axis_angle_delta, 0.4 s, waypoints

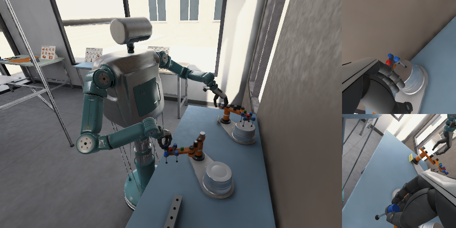R 320 -119 204, 3 0 -100, 8 100 0, 13, tips 16 31 125, 21 61 125, 4 56 125. L 449 390 254, 0 0 -100, -98 -21 0, 31, tips 15 -24 124, 22 -70 126, 4 -70 125. Base. Camera 761 -677 852, -49 70 -53, 83 56 -3

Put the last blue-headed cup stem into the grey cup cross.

right position: 0.2 0.2 1.8; rotation: 0.03 0.00 -1.00 0.5; gripper: 2.1; thumb: 0.0 -0.5 0.0; index: -0.1 0.6 0.0; middle: 0.0 0.6 0.0
left position: 0.0 0.0 0.0; gripper: 3.1; thumb: 0.0 0.0 0.0; index: 0.0 0.0 0.0; middle: 0.0 0.0 0.0
base: 0.0 0.0 0.0
